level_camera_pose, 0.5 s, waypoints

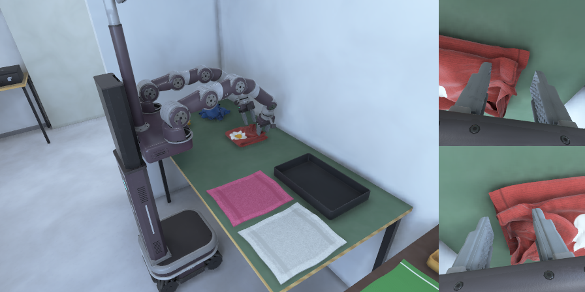R 200 798 1452, -12 94 33, -89 5 -46, 50. L 138 794 1584, 22 94 -27, 88 -6 48, 50. Base. Camera 1629, -4 52 85, 100 7 0
R550699613488594533411505454050 L534699646522594473588494548050 B500500500

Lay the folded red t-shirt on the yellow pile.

R564696620513588546416535457050 L549695653546588486582464545050
